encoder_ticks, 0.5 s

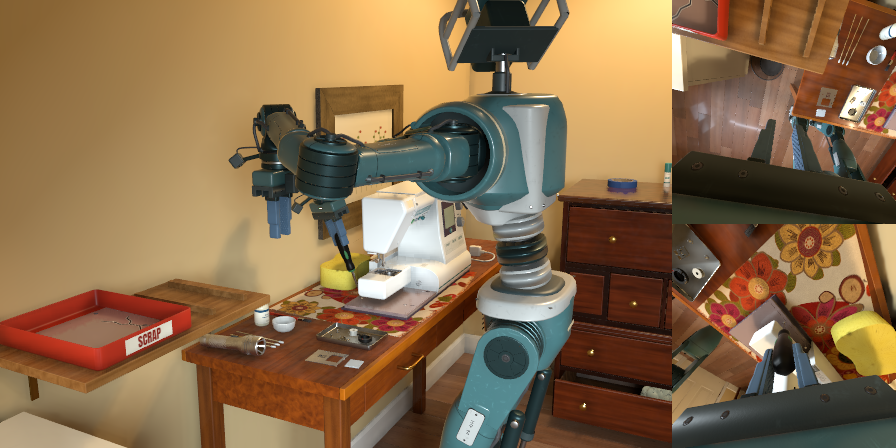R joints 82 24 -97 66 -89 97 157, 512 -189 945, -27 -18 -95, 89 -42 -17, 25. L joints 91 77 -79 123 96 -99 46, 359 328 1095, 1 0 -100, 1 -100 0, 24. Torso joints 470. Base. Camera -365 1397 1382, 48 -85 -21, -87 -49 -2
2986,2321,946,2799,1032,3147,3830,25,3080,2927,1149,3443,3145,918,2575,24,470,0,0,2048

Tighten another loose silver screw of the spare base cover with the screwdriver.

2984,2322,951,2802,1027,3154,3118,0,3080,2927,1149,3443,3145,919,2575,25,471,0,0,2048
